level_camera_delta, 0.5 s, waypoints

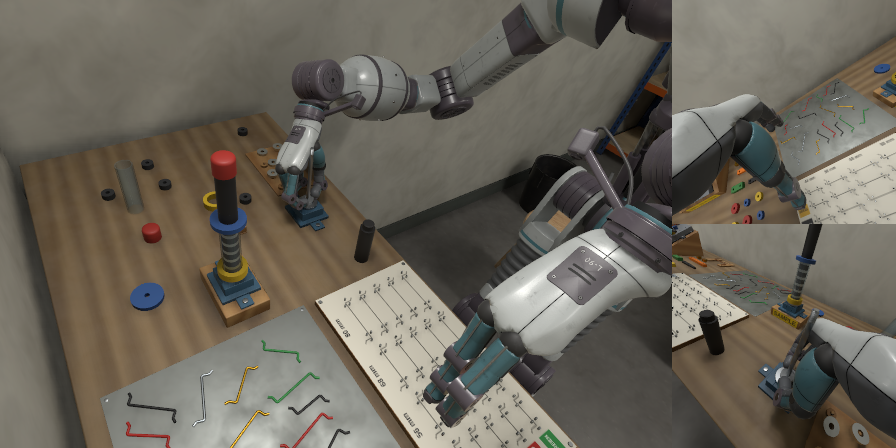R 7 610 691, 24 94 -23, -61 -3 -79, 9, tips 25 37 133, 27 75 135, 9 56 78. L 203 389 220, 0 100 0, 84 0 55, 119, tips 21 13 152, 30 -130 154, 6 -130 154. Base. Camera 644, 8 69 72, 99 -11 0

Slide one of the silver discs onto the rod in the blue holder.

R500500500500500500502t500499500i500502500m500500500 L500500500 B500500500
